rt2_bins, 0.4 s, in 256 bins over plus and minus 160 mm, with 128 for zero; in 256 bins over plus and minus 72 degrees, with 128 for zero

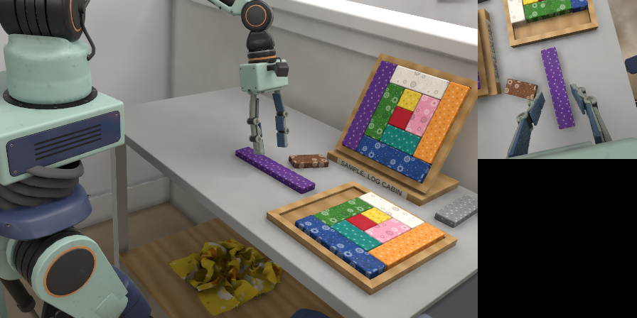R 465 -170 70, -5 -29 -96, -99 17 0, 64. Base. Camera -396 -717 521, 72 53 -44, 62 -78 8

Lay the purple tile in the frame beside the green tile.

0 128 125 114 128 128 127 136 128 128 128
